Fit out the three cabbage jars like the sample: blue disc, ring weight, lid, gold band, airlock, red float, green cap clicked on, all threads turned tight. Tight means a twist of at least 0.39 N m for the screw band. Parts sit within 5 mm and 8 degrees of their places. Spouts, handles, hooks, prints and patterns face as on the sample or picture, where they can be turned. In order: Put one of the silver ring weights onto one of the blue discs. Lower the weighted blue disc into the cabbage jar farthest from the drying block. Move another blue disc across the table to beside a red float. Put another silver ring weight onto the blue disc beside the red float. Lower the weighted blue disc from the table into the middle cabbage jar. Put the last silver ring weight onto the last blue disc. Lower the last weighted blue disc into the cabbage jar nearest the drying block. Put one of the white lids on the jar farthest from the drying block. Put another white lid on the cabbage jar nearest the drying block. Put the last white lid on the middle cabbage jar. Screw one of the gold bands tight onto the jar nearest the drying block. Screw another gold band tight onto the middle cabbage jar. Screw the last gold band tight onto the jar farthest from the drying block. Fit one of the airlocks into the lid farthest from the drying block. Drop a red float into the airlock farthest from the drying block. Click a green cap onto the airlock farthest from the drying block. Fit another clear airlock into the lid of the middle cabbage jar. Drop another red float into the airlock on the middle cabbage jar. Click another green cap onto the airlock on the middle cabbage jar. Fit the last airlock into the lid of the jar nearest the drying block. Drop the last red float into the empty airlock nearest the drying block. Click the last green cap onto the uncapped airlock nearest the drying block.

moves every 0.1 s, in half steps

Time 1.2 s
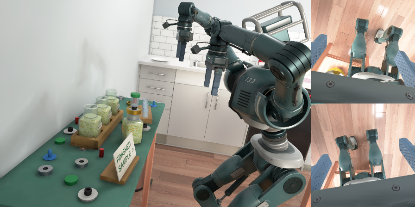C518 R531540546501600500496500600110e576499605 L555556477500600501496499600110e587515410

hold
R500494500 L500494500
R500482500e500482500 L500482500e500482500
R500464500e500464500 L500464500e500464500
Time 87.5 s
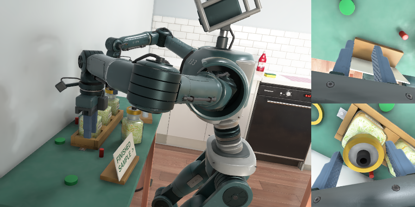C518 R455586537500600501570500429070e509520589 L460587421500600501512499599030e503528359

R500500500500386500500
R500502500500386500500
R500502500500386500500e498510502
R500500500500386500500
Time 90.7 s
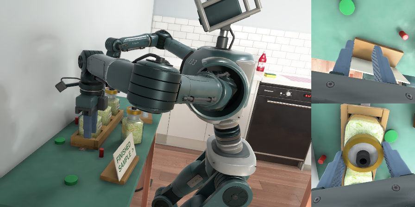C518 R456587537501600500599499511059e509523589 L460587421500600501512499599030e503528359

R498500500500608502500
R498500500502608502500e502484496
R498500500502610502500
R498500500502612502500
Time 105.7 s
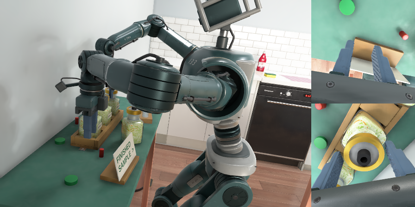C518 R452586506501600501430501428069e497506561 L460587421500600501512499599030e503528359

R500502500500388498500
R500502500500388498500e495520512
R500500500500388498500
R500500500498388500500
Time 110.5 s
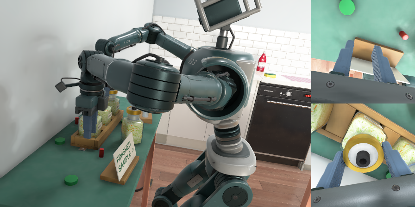C518 R452586506501600501556500417059e495515566 L460587421500600501512499599030e503528359

hold
hold
hold
hold
R500500500500510500510
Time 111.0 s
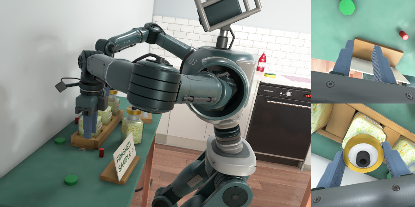C518 R452586506501600501555500417059e495515566 L460587421500600501512499599030e503528359

hold
hold
hold
R500500500
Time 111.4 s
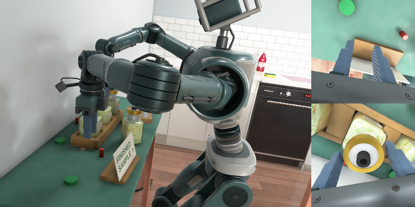C518 R452586506501600501552500414069e495515566 L460587421500600501512499599030e503528359

hold
hold
R500486500
R500470502
R499448510500496500500
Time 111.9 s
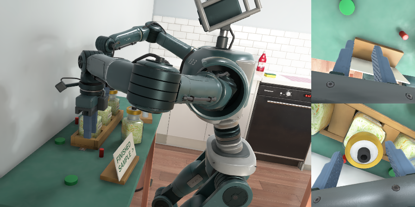C518 R452582507501600501552500414069e495514566 L460587421500600501512499599030e503528359

R498438526500492500505
R493446560500484500500
R493464592500476500500e536494555
R491484612500472500500e541502563
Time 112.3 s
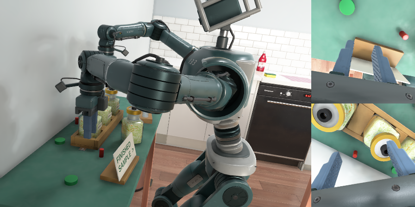C518 R451572521500600500563500422074e501511574 L460587421500600501512499599030e503528359

R491498614500470500500
R489512616500468500500
R489518616502468500500
R489522616502470500500
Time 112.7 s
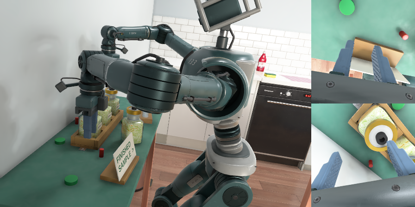C518 R448575545500600501578500438074e509515587 L460587421500600501512499599030e503528359

R489524612500470500500
R489530612500470498500
R489536612500470500500
R490540610502470500500e524526526
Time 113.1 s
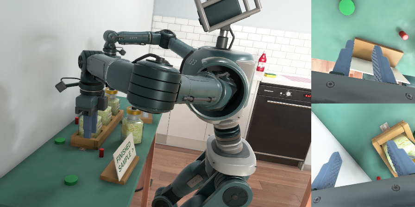C518 R446581568500600500590500456074e515522595 L460587421500600501512499599030e503528359

R490544608502472500500e519522519
R490550604500472500500e511526515
R492556602500472500500
R493564596500474500500
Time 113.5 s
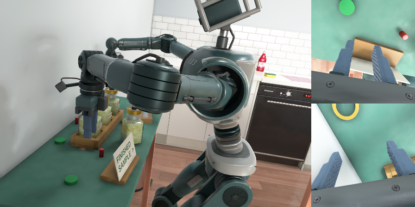C518 R444592590501600500597499475074e518528598 L460587421500600501512499599030e503528359

R491570588500476500500
R493578572502480500500
R494578554502486502500
R498562530502492502500
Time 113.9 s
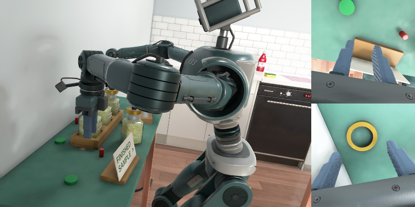C518 R443608604500600500599500487074e516536598 L460587421500600501512499599030e503528359

R499542512500496500500
R498520502
hold
hold
hold
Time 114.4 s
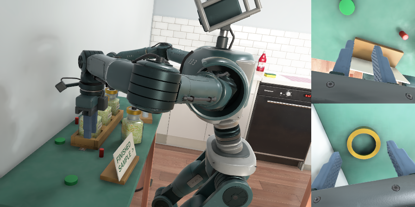C518 R442612604501600500599499488074e515539598 L460587421500600501512499599030e503528359

hold
R502510500
R502524500
R502538500
R500542500
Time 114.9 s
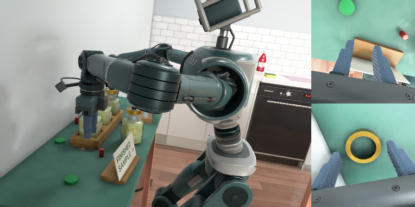C518 R443616604501600500599499488074e515541597 L460587421500600501512499599030e503528359

R502534500
R500520500
hold
hold
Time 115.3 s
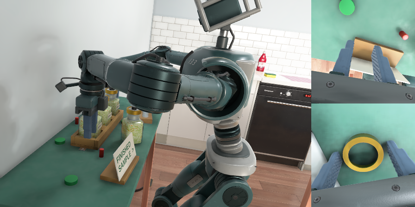C518 R443621604501600500599499488074e514543597 L460587421500600501512499599030e503528359

hold
R502500500500500500480
hold
R500500500
hold
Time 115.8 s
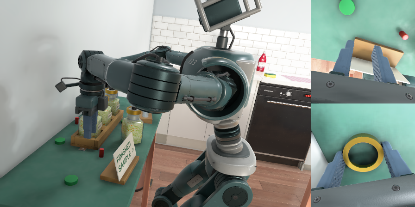C518 R443621604501600500599499488059e514543597 L460587421500600501512499599030e503528359

hold
hold
R500500500500500500492
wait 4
R500488500
R500472498
R500446494500496500500
